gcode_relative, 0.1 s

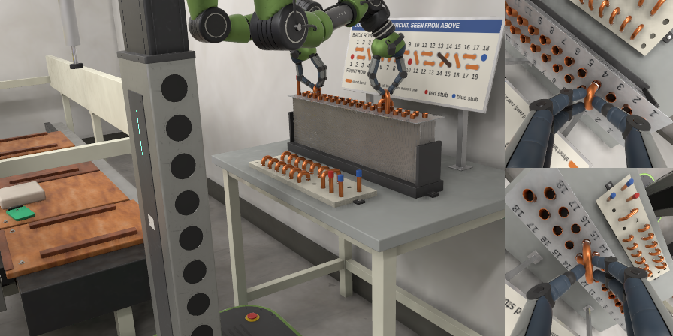R 489 -130 264, -4 3 -100, -87 49 5, 8, tips 0 -13 145, 12 12 147, -12 12 147. L 484 206 245, 20 -31 -93, -47 80 -37, 7, tips 0 12 145, 12 -12 146, -12 -12 146. Base. Camera -520 -1291 522, 43 86 -29, 88 -46 -7

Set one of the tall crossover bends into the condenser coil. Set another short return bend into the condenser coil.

T1 G91 G1 X0.0 Y0.0 Z-2.1 A0.0 B0.0 C0.0 S0.0
T2 G91 G1 X-0.1 Y0.0 Z-2.2 A0.0 B0.0 C0.0 S0.0
